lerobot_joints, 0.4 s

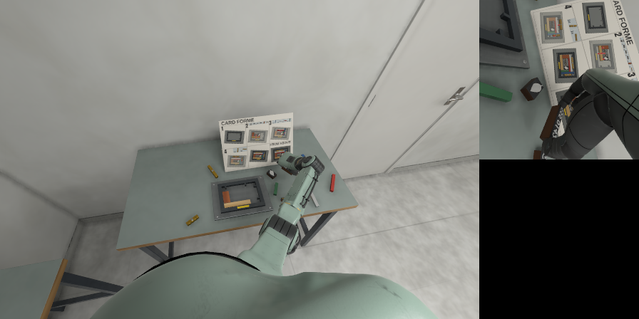R joints 64 34 57 37 -64 -96, 486 -587 84, 13 -41 -90, 97 26 3, 41, tips 19 15 149, 20 96 150, 8 54 76, -14 51 68. Torso joints 805. Base. Head -31 50. Camera 96 -41 901, 55 -34 -77, -52 -85 0
{"j1.pos": 64.3, "j2.pos": 34.2, "j3.pos": 57.3, "j4.pos": 37.4, "j5.pos": -64.4, "j6.pos": -95.9, "grip.pos": 35, "thumb_x.pos": 19.4, "thumb_y.pos": 15.1, "thumb_z.pos": 148.7, "index_x.pos": 19.8, "index_y.pos": 95.9, "index_z.pos": 150.1, "middle_x.pos": 8.0, "middle_y.pos": 53.8, "middle_z.pos": 75.9, "ring_x.pos": -13.8, "ring_y.pos": 51.4, "ring_z.pos": 67.8, "t1.pos": 805.4, "forward.pos": 0.0, "left.pos": 0.0, "turn_left.pos": 0.0, "pan.pos": -31.5, "tilt.pos": 50.0}

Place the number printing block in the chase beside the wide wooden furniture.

{"j1.pos": 64.3, "j2.pos": 34.4, "j3.pos": 56.2, "j4.pos": 37.6, "j5.pos": -63.6, "j6.pos": -96.5, "grip.pos": 22, "thumb_x.pos": 20.5, "thumb_y.pos": 32.7, "thumb_z.pos": 146.8, "index_x.pos": 21.6, "index_y.pos": 78.7, "index_z.pos": 148.1, "middle_x.pos": 8.0, "middle_y.pos": 53.1, "middle_z.pos": 76.4, "ring_x.pos": -13.7, "ring_y.pos": 51.4, "ring_z.pos": 67.7, "t1.pos": 844.4, "forward.pos": -0.2, "left.pos": 0.0, "turn_left.pos": 0.0, "pan.pos": -31.5, "tilt.pos": 50.1}
